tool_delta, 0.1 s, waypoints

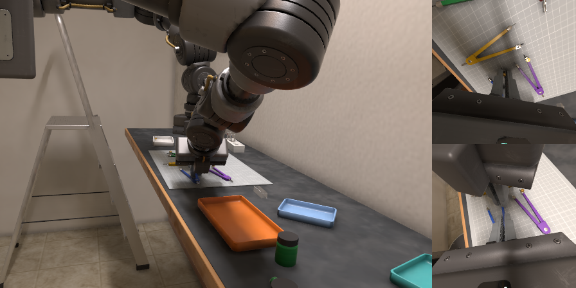R -32 238 797, -12 67 73, 99 -1 16, 5. L -40 234 844, 0 100 0, 94 0 -34, 7. Base. Camera 257, 1 21 98, 100 -6 0

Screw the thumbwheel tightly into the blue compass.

R499499500499500501496 L501500500500501539493 B500500500
